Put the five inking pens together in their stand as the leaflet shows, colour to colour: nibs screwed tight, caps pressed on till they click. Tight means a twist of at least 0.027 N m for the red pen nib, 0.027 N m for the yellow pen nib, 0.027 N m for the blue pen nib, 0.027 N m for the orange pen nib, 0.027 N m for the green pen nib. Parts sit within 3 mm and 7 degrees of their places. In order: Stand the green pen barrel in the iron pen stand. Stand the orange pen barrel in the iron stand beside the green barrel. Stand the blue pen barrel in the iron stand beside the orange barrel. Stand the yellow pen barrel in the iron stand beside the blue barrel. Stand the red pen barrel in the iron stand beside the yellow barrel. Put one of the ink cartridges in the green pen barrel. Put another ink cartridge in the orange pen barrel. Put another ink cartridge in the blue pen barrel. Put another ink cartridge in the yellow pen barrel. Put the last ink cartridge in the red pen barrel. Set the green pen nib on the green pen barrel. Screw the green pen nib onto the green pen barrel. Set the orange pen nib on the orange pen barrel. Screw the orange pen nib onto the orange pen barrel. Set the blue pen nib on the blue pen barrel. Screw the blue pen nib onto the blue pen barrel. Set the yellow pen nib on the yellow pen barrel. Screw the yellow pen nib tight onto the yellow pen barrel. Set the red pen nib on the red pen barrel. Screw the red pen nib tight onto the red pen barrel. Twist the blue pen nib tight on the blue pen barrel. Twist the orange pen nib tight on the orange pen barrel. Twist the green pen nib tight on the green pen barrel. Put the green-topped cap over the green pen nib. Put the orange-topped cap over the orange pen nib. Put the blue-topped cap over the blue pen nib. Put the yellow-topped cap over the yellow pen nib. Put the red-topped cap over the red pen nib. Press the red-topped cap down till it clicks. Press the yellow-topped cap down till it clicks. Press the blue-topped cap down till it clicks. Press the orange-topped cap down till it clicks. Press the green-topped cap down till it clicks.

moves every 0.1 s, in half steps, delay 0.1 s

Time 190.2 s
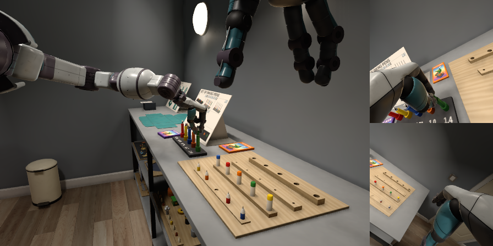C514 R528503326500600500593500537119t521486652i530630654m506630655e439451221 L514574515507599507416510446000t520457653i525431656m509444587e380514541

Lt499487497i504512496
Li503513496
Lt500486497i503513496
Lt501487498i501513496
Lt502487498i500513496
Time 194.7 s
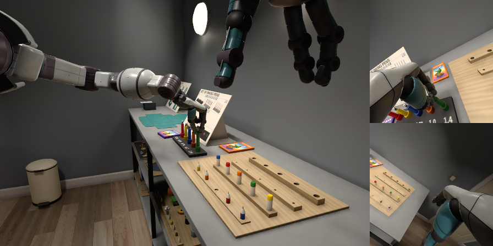C514 R528503326500600500593500537119t521486652i530630654m506630655e439451221 L514575515507599507416510446000t512453653i533436655m509444587e380514541

Lt496501500i505499500
Lt498503500i502497499
Lt503506500i497491500
Lt509508500i492490500
Lt512507500i489492500
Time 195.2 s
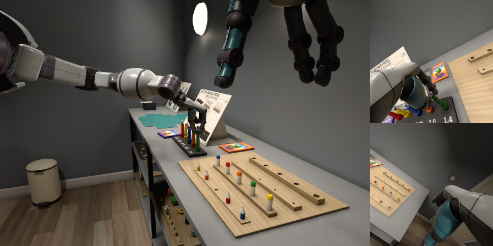C514 R529503327500600500593500537119t521486652i530630654m506630655e439451221 L514575515507599507416510446000t511457653i534432655m509444587e380514541

Lt510502500i492498500
Lt506495499i497505499
Lt503489498i501511498
Lt502487497i502513497
Lt499489497
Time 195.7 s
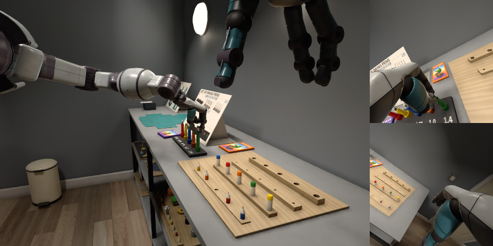C514 R529503327500600500593500537119t521486652i530630654m506630655e439451221 L514575515507599507416510446000t522458653i525431655m509444587e380514541

Lt498489497
Li502511496
Lt499488497i503512496
Lt499487497i504512496
Lt499486498i504512497
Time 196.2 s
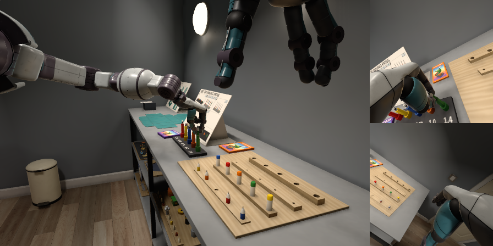C514 R529503326500600500593500537119t521486652i530630654m506630655e439451221 L514575515507599507416510446000t518457653i527432655m509444587e380514541

Li503513497
Lt501487498
Lt502487498i499513496
Lt497498499i502502499
Lt495501500i504499500
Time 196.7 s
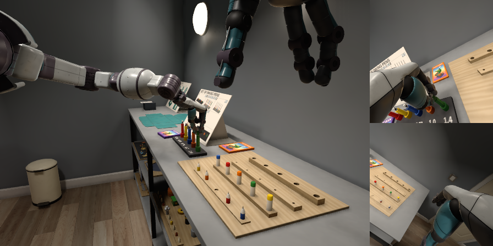C514 R528503326500600500593500537119t521486652i530630654m506630655e439451221 L514575515507599507416510446000t511452653i533436655m509444587e380514541

Lt497502500i504496500
Lt502504500i501492501
Lt508507500i495489501
Lt512508500i491488500
Lt511505500i491493499
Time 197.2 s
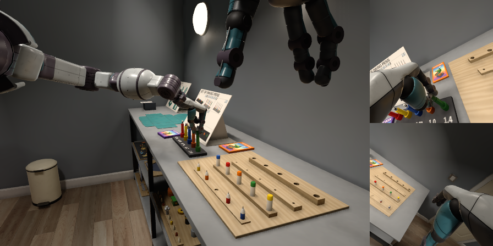C514 R529503327500600500593500537119t521486652i530630654m506630655e439451221 L514575515507599507416510446000t513458653i532432656m509444587e380514541

Lt507499499i495500499
Lt504491498i499508498
Lt502487498i501512498
Lt499488498i501512498
Li501512497
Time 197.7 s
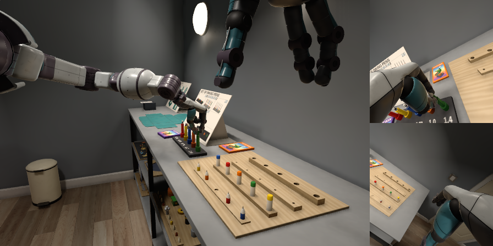C514 R529503327500600500593500537119t521486652i530630654m506630655e439451221 L514575515507599507416510446000t522458653i525431655m509444587e380514541

Lt498489497i502512496
Li504512496
Lt498487497
Li504512496
Lt500486497i503513496
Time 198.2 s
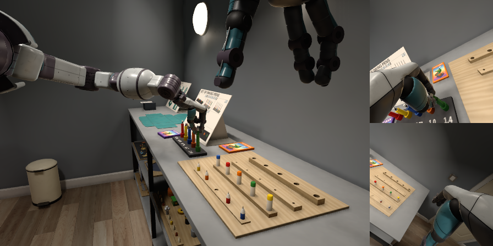C514 R529503326500600500593500537119t521486652i530630654m506630655e439451221 L514575515507599507416510446000t517457653i528432656m509444587e380514541

Lt501486498
Li500513496
Lt498498500i502502500
Lt497501500i504500500
Lt496502500i504499500
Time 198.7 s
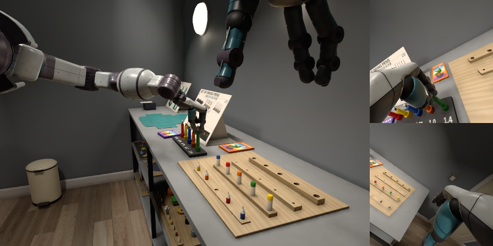C514 R528503326500600500593500537119t521486652i530630654m506630655e439451221 L514575515507599507416510446000t511452653i534435656m509444587e380514541

Lt499504500i501496500
Lt504506500i496491500
Lt510508500i492488501
Lt512506500i490491499
Lt509501499i493497499
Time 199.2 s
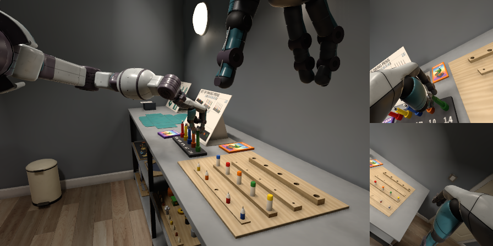C514 R529503327500600500593500537119t521486652i530630654m506630655e439451221 L514575515507599507416510446003t516460653i529429655m509444587e380514541

Lt505494499i498506499
Lt503489498i501512498
Lt502488498i502512498
Lt499489498i502512497
Lt498489497
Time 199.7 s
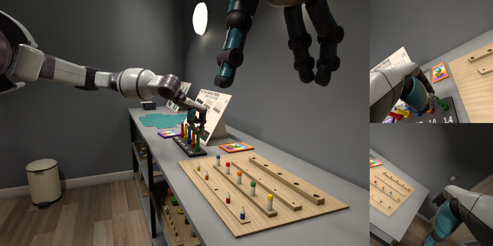C514 R528503326500600500593500537119t521486652i530630654m506630655e439451221 L514575515507599507416510446000t522458653i525431656m509444587e380514541

Lt498489497i502512496
Lt499488497i503512496
Lt499487497i504512496
Lt499486497i503512496
Lt500486498i502513496
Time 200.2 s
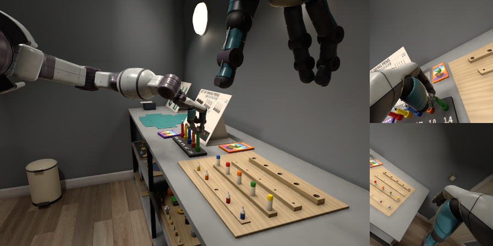C514 R529503326500600500593500537119t521486652i530630654m506630655e439451221 L514575515507599507416510446000t517456653i529432656m509444587e380514541

Li501513496
Li500513496
Lt497499500i503501500
Lt495502500i504498500
Lt497503500i503497500
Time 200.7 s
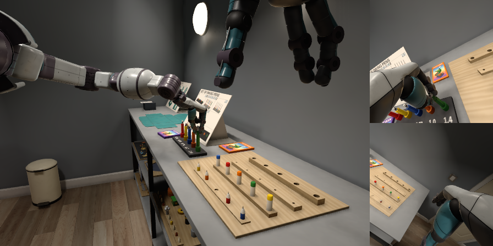C514 R529503326500600500593500537119t521486652i530630654m506630655e439451221 L514575515507599507416510446000t510452653i535436655m509444587e380514541

Lt502506500i498494500
L502500500t508508500i492493500
Lt512507500i489493500
Lt510504500i491497500
L500500500t507497499i496503499
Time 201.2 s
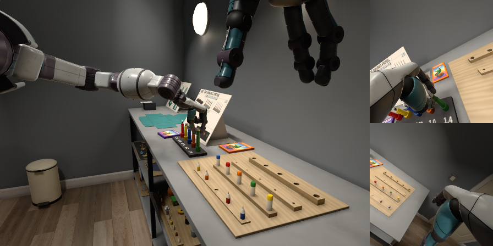C514 R529503326500600500593500537119t521486652i530630654m506630655e439451221 L514575515507599507416510446005t518461653i527427655m509444587e381514541

Lt503491498i500510498
Lt502487497i502513497
Lt499489497i502512497
hold
Lt498489497
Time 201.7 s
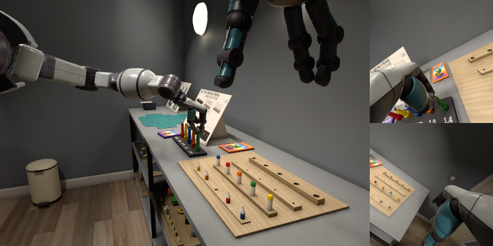C514 R529503326500600500593500537119t521486652i530630654m506630655e439451221 L514575515507599507416510446000t521458653i525432655m509444587e380514541

Lt498488497i503511496
Lt499487498i504512497
Lt499486498i504512497
Li503513497
Lt500486498
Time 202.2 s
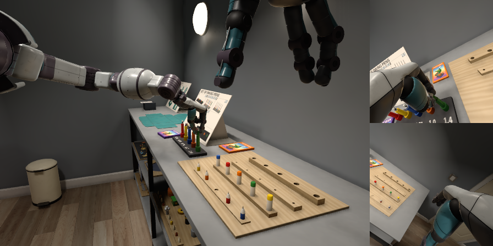C514 R528503326500600500593500537119t521486652i530630654m506630655e439451221 L514575515507599507416510446000t516456653i530433656m509444587e380514541

Li500513496
Lt497498499i502502499
Lt496501500i504498500
Lt497502500i504497500
Lt501504500i501495500
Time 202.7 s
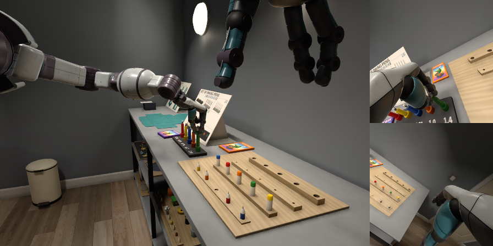C514 R529503326500600500593500537119t521486652i530630654m506630655e439451221 L514575515507599507416510446000t509453653i535436655m509444587e380514541

L500500500t506507500i495493500
Lt511508500i490492500
Lt511506500i489494500
Lt508500499i494500499
Lt504493499i498508499
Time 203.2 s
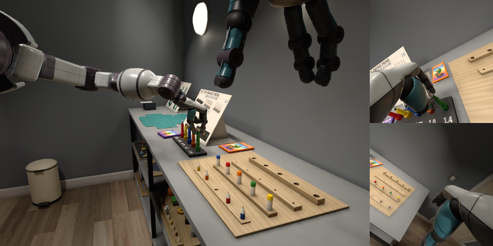C514 R529503326500600500593500537119t521486652i530630654m506630655e439451221 L514575515507599507416510446006t520462653i525427655m509444587e380514541

Lt502488498i501513498
Lt500488498i502513498
Lt499489498i502511497
Lt499489497
Lt499488497i503511496
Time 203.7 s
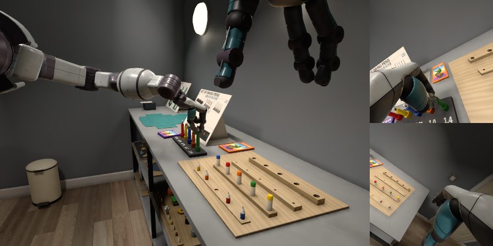C514 R528503326500600500593500537119t521486652i530630654m506630655e439451221 L514575515507599507416510446000t521458653i525432656m509444587e380514541

Lt499487497i504512496
Lt499487497i504512496
Lt499486497i503513496
hold
Lt501487498i500513496
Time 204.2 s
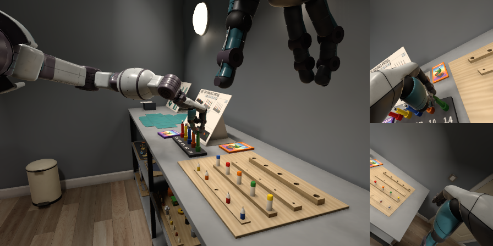C514 R528503326500600500593500537119t521486652i530630654m506630655e439451221 L514575515507599507416510446000t515455653i531434655m509444587e380514541

Lt498497500i502503500
Lt496499500i504501500
Lt495500499i505499499
Lt498502500i502497500
Lt503506500i497492500
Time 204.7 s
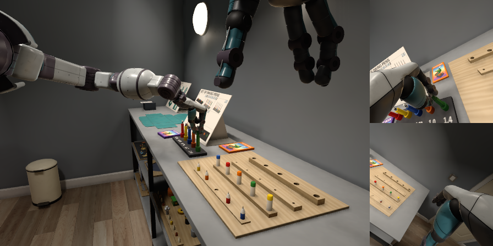C514 R529503326500600500593500537119t521486652i530630654m506630655e439451221 L514575515507599507416510446000t508454653i536438655m509444587e380514541

Lt509508500i492489500
L500500500t512507500i489491500
Lt509503500i492496500
Lt506496499i497504499
Lt503489498i501511498
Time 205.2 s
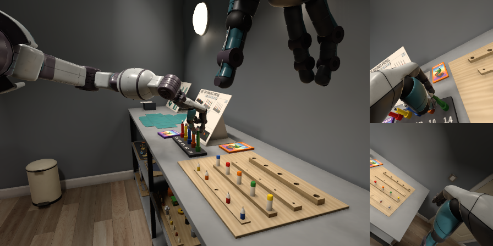C514 R529503326500600500593500537119t521486652i530630654m506630655e439451221 L514575515507599507416510446005t521461653i524428655m509444587e380514541

Lt502487497i502512497
Lt499489498i502512497
Lt498489497
Lt498488497i503512496
Lt498488497
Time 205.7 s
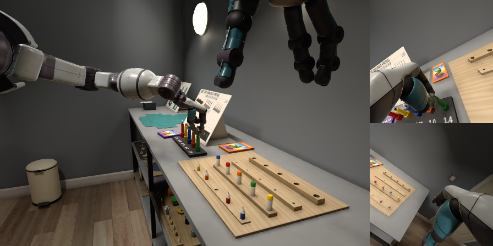C514 R528503326500600500593500537119t521486652i530630654m506630655e439451221 L514575515507599507416510446000t520458653i525431656m509444587e380514541

Lt499487497i504512496
Lt499486497i504513496
hold
Lt499486498i501514496
hold
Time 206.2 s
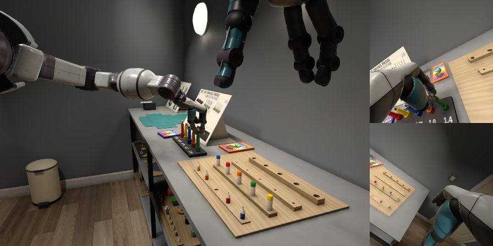C514 R528503326500600500593500537119t521486652i530630654m506630655e439451221 L514575515507599507416510446000t517455653i532434655m509444587e381514541

Lt494497500i503502500
Lt492500499i505499500
Lt493502499i504496500
Lt499505499i499494500
Lt507507500i494492500
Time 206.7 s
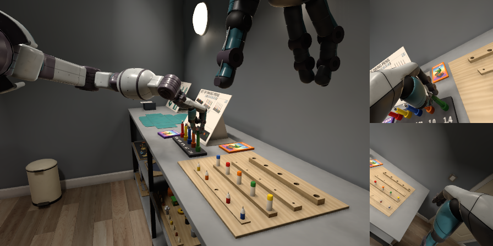C514 R529503327500600500593500537119t521486652i530630654m506630655e439451221 L514575515507599507416510446000t508454653i537435655m509444587e380514541

Lt512507500i489493500
Lt511504500i490496500
Lt507499499i495502499
Lt503492498i499508498
Lt502488498i501512498
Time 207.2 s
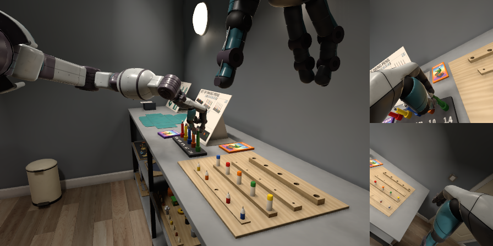C514 R529503326500600500593500537119t521486652i530630654m506630655e439451221 L514575515507599507416510446003t522460652i525429654m509444587e380514541

Lt499489498i502512498
Lt499489498
Lt498489497i502511496
Lt499488497i503511496
Lt498487497i503512496
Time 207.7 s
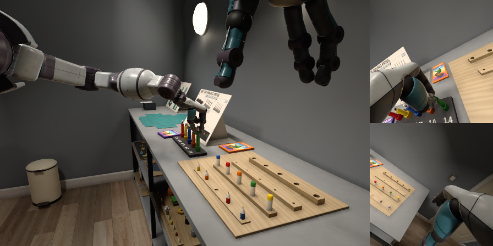C514 R528503326500600500593500537119t521486652i530630654m506630655e439451221 L514575515507599507416510446000t520458653i525432655m509444587e380514541

Li504512496
Lt498486497i503513496
Li502514496
Lt498486497
Lt500491499i500508498
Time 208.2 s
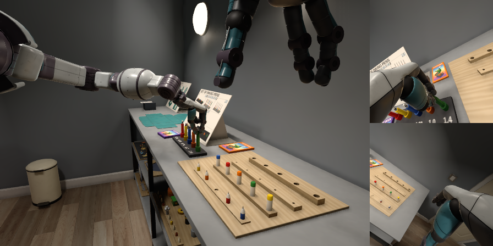C514 R528503326500600500593500537119t521486652i530630654m506630655e439451221 L514575514507599507416510446000t517453653i531436655m509444587e381514541

Lt497496500i502501500
Lt492502500i505495501
Lt491503499i505494501
Lt496505499i502490501
Lt504507499i497487501
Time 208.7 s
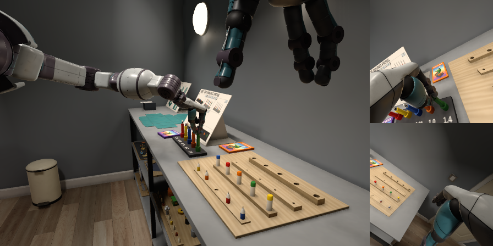C514 R529503326500600500593500537119t521486652i530630654m506630655e439451221 L514575515507599507416510446000t508453653i534441654m509444587e380514541

Lt510508500i492489500
Lt510506500i491493500
Lt499499500i501500500m500500501
Lt503499500i497497500m500502505
Lt504499500i497496500
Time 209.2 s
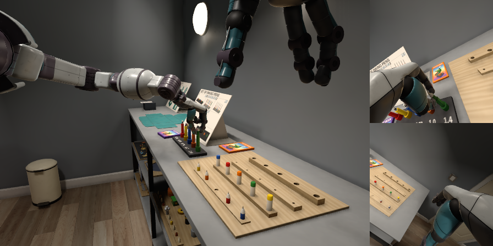C514 R528503326500600500593500537119t521486652i530630654m506630655e439451221 L514575515507599507416510446004t516460653i529428655m509444588e380514541

Li495496500m500501504
Lt502502501i497496500
L500502500
hold
hold
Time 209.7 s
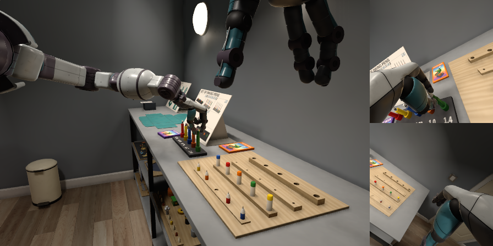C514 R528503326500600500593500537119t521486652i530630654m506630655e439451221 L514575515507599507416510446007t521462654i523422655m509445593e380514541

L500502500
hold
L500502500
hold
L500502500
hold
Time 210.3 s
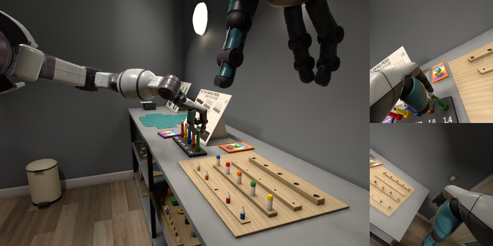C514 R529503326500600500593500537119t521486652i530630654m506630655e439451221 L514576515507599507416510446008t521462654i523422655m509445593e380514541

L500502500
L500502500
hold
L500502500
hold
L500502500
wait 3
